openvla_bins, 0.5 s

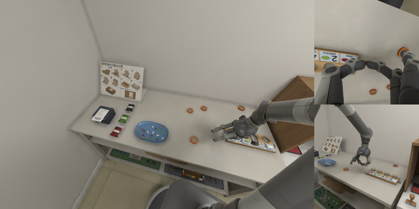R 456 204 718, -13 63 76, -99 -16 -4, 2, tips 0 -15 158, 30 101 174, 0 10 161, -30 100 174. Base. Camera 764, 0 -68 -73

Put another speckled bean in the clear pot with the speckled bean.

220 121 134 123 134 133 0 128 128 128 128 132 125 128 129 129 128 132 126 128 128 128
